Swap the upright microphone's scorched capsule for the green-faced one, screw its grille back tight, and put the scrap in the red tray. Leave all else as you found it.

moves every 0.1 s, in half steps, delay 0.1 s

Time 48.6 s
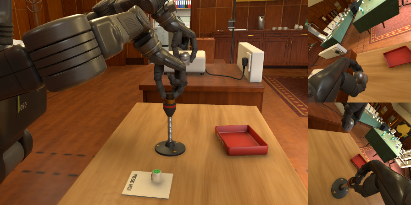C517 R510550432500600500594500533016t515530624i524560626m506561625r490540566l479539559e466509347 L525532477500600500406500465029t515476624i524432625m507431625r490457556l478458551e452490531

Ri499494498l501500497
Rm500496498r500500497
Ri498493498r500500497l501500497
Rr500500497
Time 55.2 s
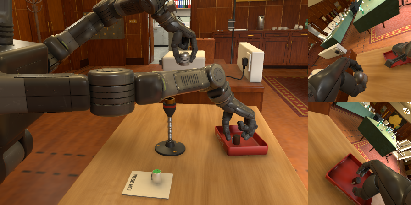C517 R562587435501600500599499516039t515520625i524574625m507573625r490540566l478539560e475533382 L525532477500600500406500465029t515476624i524432625m507431625r490457556l478458551e452490531

R491432495
R483416489502498501500
R466408473
R448410461500498500500
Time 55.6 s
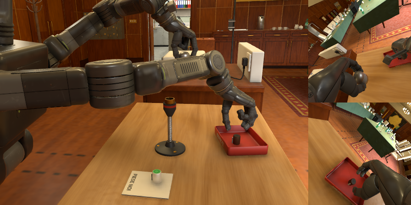C517 R561574434501600500599499517039t515520625i524574625m507573625r490540566l478539560e475525376 L525532477500600500406500465029t515476624i524432625m507431625r490457556l478458551e452490531

R436416453500496500500
R434420450
R434422450499496502500
R431422450499496502500
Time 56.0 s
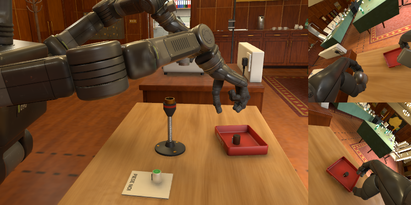C517 R549558425501600500598499519039t515520625i524574625m507573625r490540566l478539560e471516359 L525532477500600500406500465029t515476624i524432625m507431625r490457556l478458551e452490531

R429426450499496502500
R427432446501496503500
R421448440501496503500
R415470438499496502500t500499500i500501500m500501500
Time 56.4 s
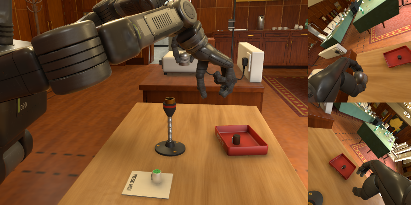C517 R535543415501600500598499521039t515520625i524574625m507573625r490540566l478539560e464510344 L525532477500600500406500465029t515476624i524432625m507431625r490457556l478458551e452490531

R413496437500496500500
R415520438500496500500
R422548441501496503500
R430570448501496503500
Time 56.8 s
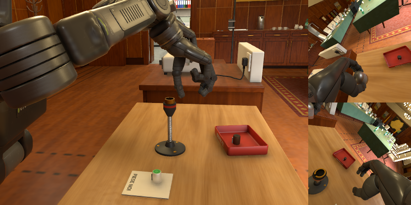C517 R518544403502600500597498524040t515519625i524574625m507574625r490540566l478539560e454513327 L525532477500600500406500465029t515476624i524432625m507431625r490457556l478458551e452490531

R438582454499496502500e453538439
R441582458499496502500e452536445
R443578461499496502500
R448574466499496502500
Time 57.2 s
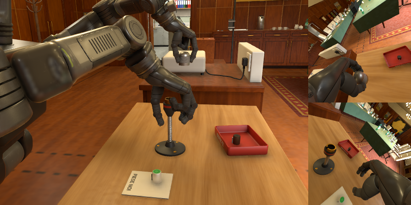C517 R506560393501600500596499527040t515519625i524574625m507574625r490540566l478539560e444520315 L525532477500600500406500465029t515476624i524432625m507431625r490457556l478458551e452490531

R462556473
R474538482500498500500
R484518492
hold
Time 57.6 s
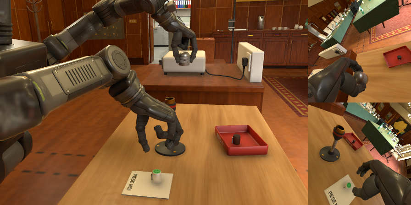C517 R499571388501600500596499528040t515519625i524574625m507574625r490540566l478539560e439525310 L525532477500600500406500465029t515476624i524432625m507431625r490457556l478458551e452490531

hold
hold
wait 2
R501498503 Lt503470490i497517495
hold
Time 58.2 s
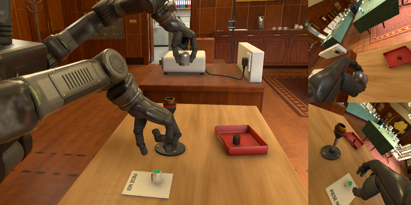C517 R499571388500600500596500528040t515519625i524574625m507574625r490540566l478539560e439525310 L525532477500600500406500465029t515476624i524432625m507431625r490457556l478458551e452490531

hold
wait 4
R497510501t501502500i499499500m500499500 Lt503471491i497516495m500514495
R497526501t501507499i499497500m500497499r500500499l501500499
R497542501500498500500t500503500i500498500m500498500r500501500l501500500
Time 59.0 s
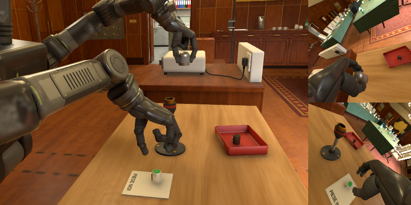C517 R499573389500600500596500528039t515520625i524574625m507574625r490540566l478539560e439526311 L525532477500600500406500465029t515476624i524432625m507431626r490457556l478458551e452490531

R497550501t500503500m500498500
R497548501t500507498i500496499m500496499r500500498l500501499
R498542499t500499500i500499500m500499500r500499500l500501500 L497498501
R498534499r500500501l500500501
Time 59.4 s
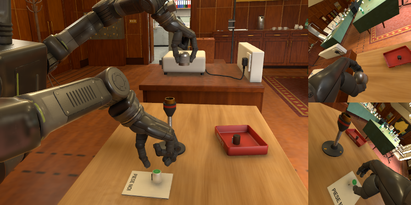C517 R499582389500600500596500529028t515527623i524570625m507570625r490540565l479539559e439531310 L525532477500600500406500465030t515476624i524432625m507431625r490457556l478458551e452490531

R497526501m500502501
R497516501
R499504502
hold
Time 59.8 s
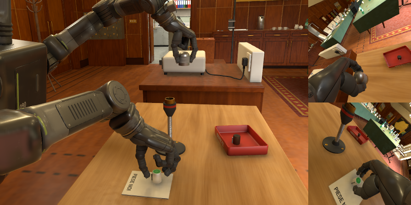C517 R499588389500600500596500529034t515523624i524571625m507571625r490540566l479539560e439532310 L525532477500600500406500465030t515476624i524432625m507431625r490457556l478458551e452490531

Rt500503500i500498500m500497500
Rt500505500i500495500m500495500
Rt500505500m500494500
Rt500504500i500495500m500494500
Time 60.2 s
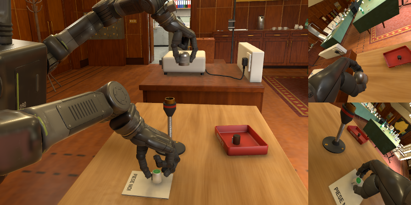C517 R499587389500600500596500529025t515527624i524567625m507567626r490540566l479539560e439532310 L525532477500600500406500465030t515476624i524432625m507431625r490457556l478458551e452490531

Rt500504500i500495500m500494500
Rt500504500i500495500m500494500
Rt500504500i500495500m500494500
Rt500499500i500495500m500500499
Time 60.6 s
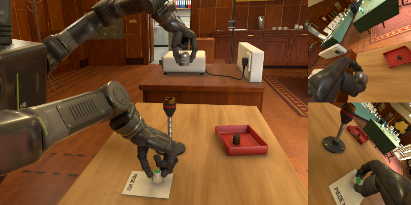C517 R499587389500600500596500529017t515530625i524562626m507561626r490540566l479539560e439532310 L525532477500600500406500465030t515476624i524432625m507431625r490457556l478458551e452490531

Rt500505498i500499499m500497498l500500499
Rt501511497i499497499m499495498r500500497l500500498
Rt501512497l501500497
Ri499496499m500495498r500500497
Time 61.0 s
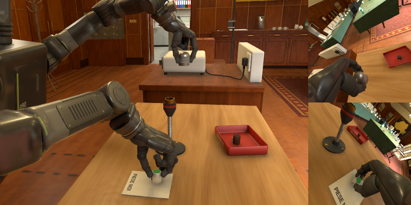C517 R499587389500600500596500529015t516531624i524561626m506561626r490540564l479539558e439532310 L525532477500600500406500465030t515476624i524432625m507431625r490457556l478458551e452490531

Ri499495498m500494497r500500497l501501497
Rr500500497
Rr500500497l500500498
Rm500495498r500500497l500500498
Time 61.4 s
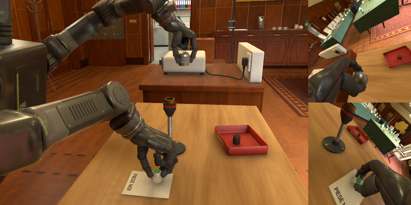C517 R499587389500600500596500529015t516531624i524561625m506560625r490540561l479540555e439532310 L525532477500600500406500465030t515476624i524432625m507431625r490457556l478458551e452490531

hold
Rr500501497l500501498
hold
hold
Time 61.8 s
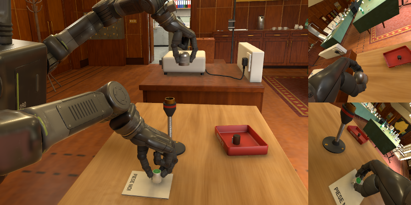C517 R499587389500600500596500529015t516531624i524561625m506560625r491541557l479541552e439532310 L525532477500600500406500465030t515476624i524432625m507431625r490457556l478458551e452490531

R497480501500498500500t500510497r499501499l500501499
R499458502e500474500
R501428507500494500500
R502406514500492500500r500501499l500500499
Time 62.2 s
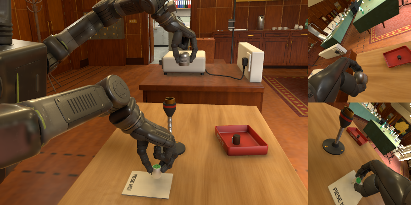C517 R499580389500600500595500531015t515531624i524561625m506560625r490542557l478542552e439528310 L525532477500600500406500465030t515476624i524432625m507431625r490457556l478458551e452490531

R506396532500490500500
R511400549500490500500
R513400561500490500500
R514402564500490500500
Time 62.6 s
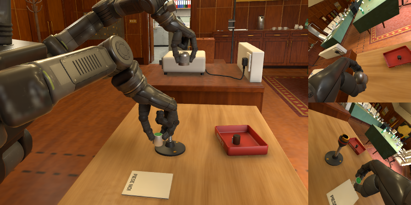C517 R501560397500600500593500537015t515531624i524561625m506560625r490543556l478542551e445520316 L525532477500600500406500465030t515476624i524432625m507431625r490457556l478458551e452490531

R513402566500490500500e541446551
R515406566500490500500
R516416576500490500500
R520434587500490500500
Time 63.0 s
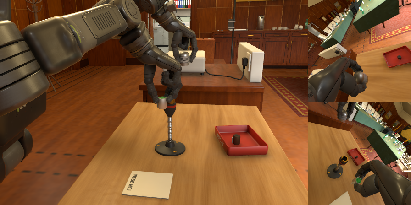C517 R504542411500600500590500544015t515531624i524561625m506560625r490543556l478541551e454509328 L525532477500600500406500465030t515476624i524432625m507431625r490457556l478458551e452490531

R523456593501490498500
R523474593501490498500
R517486575501492498500
R511492553
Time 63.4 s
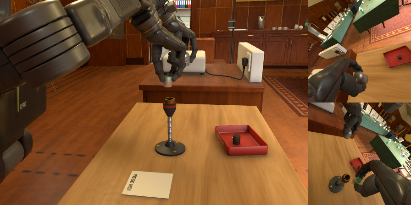C517 R509536429500600500587500550015t515531624i524561625m506560625r490543556l478541551e462505343 L525532477500600500406500465030t515476624i524432625m507431625r490457556l478458551e452490531

R505496525
hold
hold
R496498498
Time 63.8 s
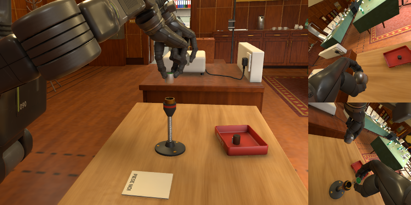C517 R510536432500600500587500550015t515531624i524561625m506560625r490543556l478541551e464505346 L525532477500600500406500465030t515476624i524432625m507431625r490457556l478458551e452490531

hold
hold
R498498499500498500500
hold
hold
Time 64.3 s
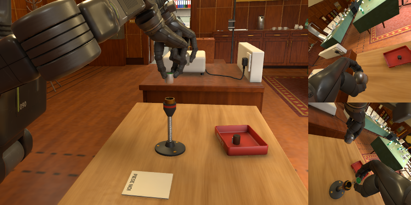C517 R510536432500600500586500551015t515531624i524561625m506560625r490543556l478541551e464505346 L525532477500600500406500465030t515476624i524432625m507431625r490457556l478458551e452490531

hold
Lt503470490i498515496m499514495
hold
R497498496
hold
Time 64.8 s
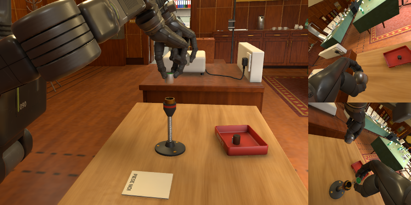C517 R510536432500600501586500551015t515531624i524561625m506560625r490543556l478541551e464505346 L525532477500600500406500465029t515476624i524432626m507431626r490457556l478458551e452490531

hold
hold
R496514498500498500500t499510498m500496499
R495532497500496500500
R495546497500494500500e502522488
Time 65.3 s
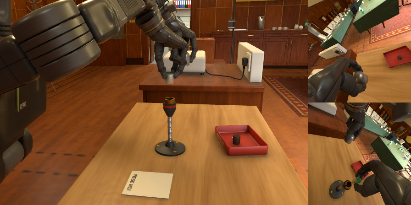C517 R510538432500600500586500551015t515531624i524561625m507561626r490543556l478541551e464506345 L525532477500600500406500465029t515476624i524432626m507431626r490457556l478458551e452490531

R497546496500494500500e501518489
R496536498
R498524499
R497514501
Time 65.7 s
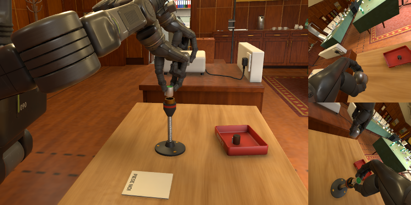C517 R509546432500600500584500554015t514531625i524561625m507561626r490543556l478541551e464509344 L525532477500600500406500465029t515476624i524432626m507431626r490457556l478458551e452490531

R498512499
hold
Rt501509497m499494498
R496498498
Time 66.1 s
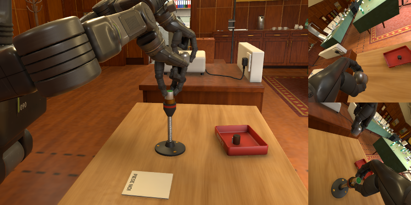C517 R510548432500600500584500554015t514531625i524561625m507561626r490543556l478541551e464510343 L525532477500600500406500465029t515476624i524432626m507431626r490457556l478458551e452490531

R496498498
hold
R498500499
R496504498
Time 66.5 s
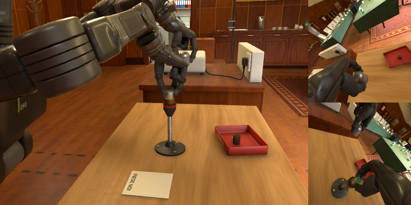C517 R510548432500600500584500554015t515531624i524561625m506561626r490543556l478541551e464510343 L525532477500600500406500465029t515476624i524432626m507431626r490457556l478458551e452490531

R496508498
R496510498
R498508499t501511497i499494498m500494497
Rt501512497i499493498m500493497
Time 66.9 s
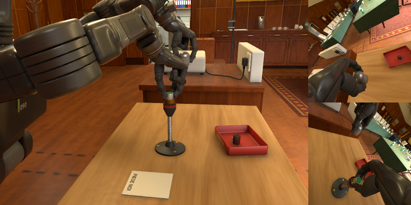C517 R509550432500600500584500554015t515531624i524561625m506561626r490543556l478541551e464511343 L525532477500600500406500465029t515476624i524432626m507431626r490457556l478458551e452490531

Rt501513496m500493497
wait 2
Rt500507498i499496499m500496499
Rt500499500i499500500m500499500
Ri500501500m500501500
Rt500499500i500502500m500502500
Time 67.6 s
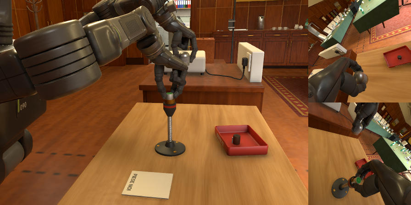C517 R510550432500600500584500554017t515530624i524562625m506561626r490543556l478541551e465511343 L525532477500600500406500465029t515476624i524432626m507431626r490457556l478458551e452490531

R496498498t500498500i500502500m500502500
Rt500497500i500502500m500503500
Rt500492500i500508500m500511500r500500503l500499503
Rr500499504
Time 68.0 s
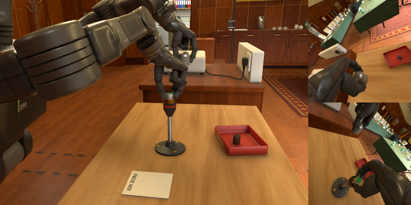C517 R509551432500600500584500554026t515526624i524567625m506567626r490542557l478541551e464511343 L525532477500600500406500465029t515476624i524432626m507431626r490457556l478458551e452490531

Rm500506499r500498507l501498506
Rl501499503
Rr500500503l500500503
R498498499r500500502l500500502
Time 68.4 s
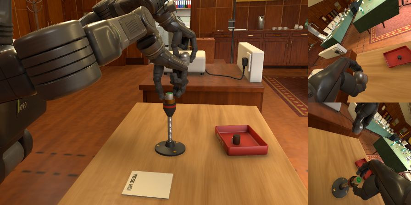C517 R509550432500600500584500554036t515521624i524572625m506572625r490541564l478539558e464511343 L525532477500600500406500465029t515476624i524432626m507431626r490457556l478458551e452490531

Rr500500502
Rr500500502l501500502
Rr500500502
Rl500500501
R498488499
R498470499
R497446496500506500500
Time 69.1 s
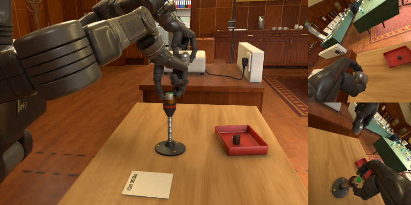C517 R510549432500600500584500554036t515521624i524572625m506572625r490541566l478539559e464510343 L525532477500600500406500465029t515476624i524432626m507431626r490457556l478458551e452490531

R494422490500516500500
R488420467500524500500 L496498491500498500500
R478442430500528500500 L490498477500494500500
R471470399500528500500 L482498452500486500500
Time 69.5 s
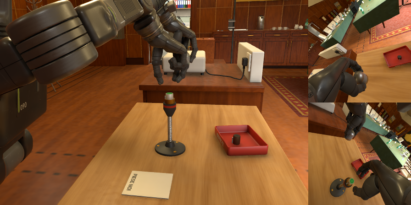C517 R508536428500600500590500544036t515521624i524572625m506572625r490541566l478539559e460503341 L525532476500600500407500464029t515476624i524432626m507431626r490457556l478458551e453490529

R469480387500528500500 L474498428500480500500
R470482385500526500500 L468498411500476500500e522474423
R470482389500526500500 L465500403500474500500e522474410
R469482391500526500500 L463500402500472500500e521476400
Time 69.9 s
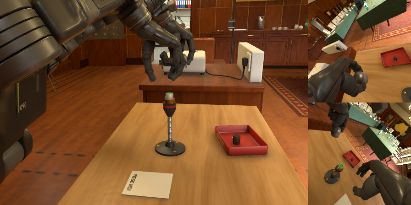C517 R503532405500600501596499526036t515521624i524572625m506572625r490541566l478539559e449504325 L520533462500600500413500451029t515476624i524432626m507431626r490457556l478458551e457485516

R469484391497526501500 L462500399500472500500
R470484394497524501500e437510444 L464500405500474500500
R470484398499524502500e438514450 L466502410500476500500
R474486416500520500500e446512461 L473500427500478500500
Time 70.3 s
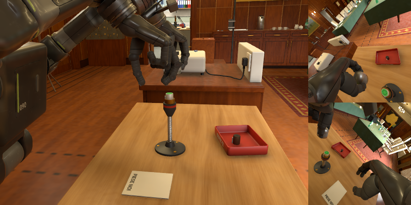C517 R497529383500600501600500509036t515521624i524572625m506572625r490541566l478539559e436507313 L513533442500600500423500436029t515476624i524432626m507431626r490457556l478458551e460482495

R481488441500516500500 L479500449500484500500
R489492465498510499500 L488498471500490500500
L494498490
hold
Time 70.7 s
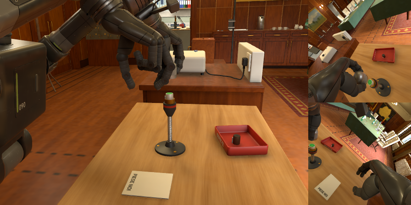C517 R494527372501600501600499499036t515521624i524572625m506572625r490541566l478539559e431508309 L510533432500600501430500428029t515476624i524432626m507431626r490457556l478458551e460483486

Lt502471490i498515495
hold
hold
Lt503469489
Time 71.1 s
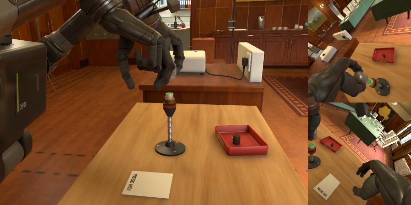C517 R494527372501600500600499499036t515521624i524572625m506572625r490541566l478539559e431508309 L510533432500600500430500428029t514476624i524432625m507431626r490457556l478458551e460483486

R498496504 L498498504
L497498505
R497496505
hold
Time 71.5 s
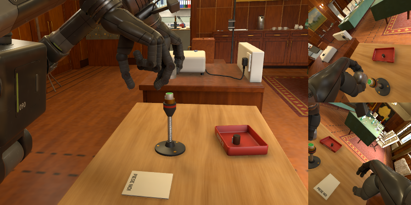C517 R494527372501600500600499499036t515521624i524572625m506572625r490541566l478539559e431508309 L510533432500600500430500428029t514476624i524432625m507431626r490457556l478458551e460482487

hold
hold
L499510502
L499526502
L497542501
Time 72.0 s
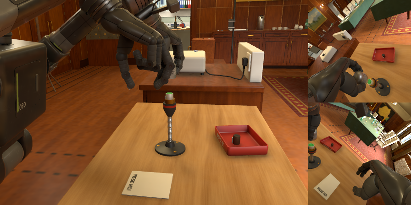C517 R494527372501600500600499499036t515521624i524572625m506572625r490541566l478539559e431508309 L510535432500600500430500428029t514476624i524432625m507431626r490457556l478458551e461484487

R499498502 L497546501
L496544503
L498538504t505469489i497516495m499515494
L498530504e506510497
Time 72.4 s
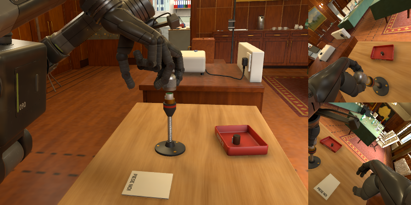C517 R494527372501600500600499499036t515521624i524572625m506572625r490541566l478539559e431508309 L510544432500600500430500428029t514476624i524432625m507431626r490457556l478458551e464487487

L497526501500498500500e504508497
L497516501498484499500t504468489i498517495e504508484
L497510501498470499500t503467488m500516495e503508472
L499506502500462500500m500516494e504512466
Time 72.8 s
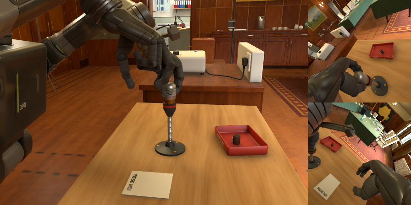C517 R494527372501600500600499499036t515521624i524572625m506572625r490541566l478539559e431508309 L510549432500600500435500424029t515476624i524432625m506431625r490457556l478458551e464489485

L499502502500460500500e510522467
L499500502500460500500e517534473
L498500504500460500500t503469489i498516495m500515494e518540478
L498502504500460500500
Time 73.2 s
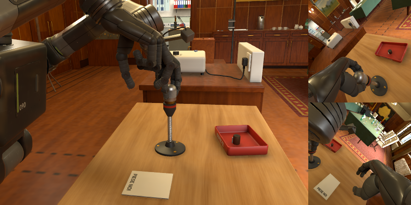C517 R494527372501600500600499499036t515521624i524572625m506572625r490541566l478539559e431508310 L510550432500600500458500409029t514476624i524432625m506431626r490457556l478458551e467494479

L499504502500460500500t503470490m500514495
L497504501500460500500e500512466
L496508503500462500500e493502469
L499504502500476500500t504471491i497515496
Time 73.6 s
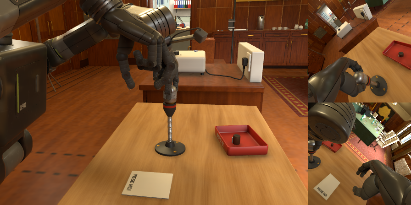C517 R494527372501600500600499499036t515521624i524572625m506572625r490541566l478539559e431508310 L510551432500600500485500401029t514476624i525432625m506431626r490457556l478458551e467497474

hold
Lt506472491
Lt507472491
hold
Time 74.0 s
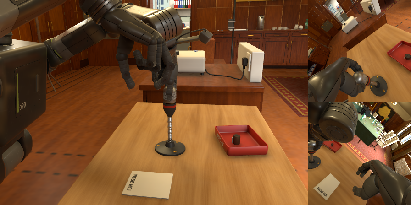C517 R494527372501600500600499499036t515521624i524572625m506572625r490541566l478539559e431508310 L510551432500600500493500400029t512476624i524432625m507430626r490457556l478458551e467497472

L496502503500504500500
L496502503500510500500
L496502503500536500500e511510531
L499502502498576499500e516508560
L499502502497606501500
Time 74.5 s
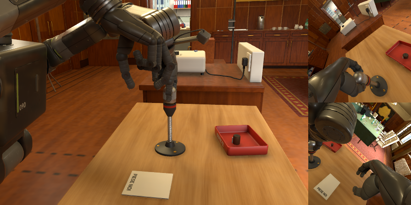C517 R494527372501600500600499499036t515521624i524572625m506572625r490541566l478539559e431508310 L510551432500600501477501403029t515476624i524432626m506431626r490457556l478458551e468497479

L499502502500620500500t505471490
L499502502500622500500
L499502502500622500500e494500607
L499502502500622500500t503469490i498516495
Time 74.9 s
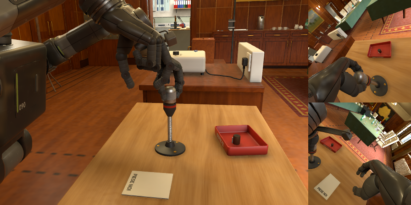C517 R494527372501600500600499499036t515521624i524572625m506572625r490541566l478539559e431508309 L510551432500600500415500448029t516476624i524432626m506432626r490457556l478458551e468496498

L499502502500622500500
L499502502498620499500e493546600
L499502502498618499500
L499502502498614499500t502470490i498514496m500512496
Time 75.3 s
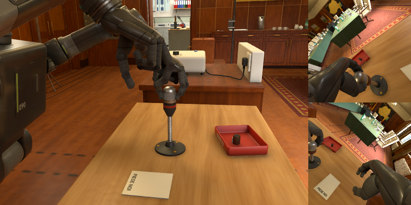C517 R494527372501600500600499499036t515521624i524572625m506572625r490541566l478539559e431508309 L510551432499600500404499527029t516477625i524433625m506432625r490457556l478458551e467503518

L499502502498608499500e500558547
L499502502498604499500
L499500502499602497500e516570504
L499500502499600497500e526590480
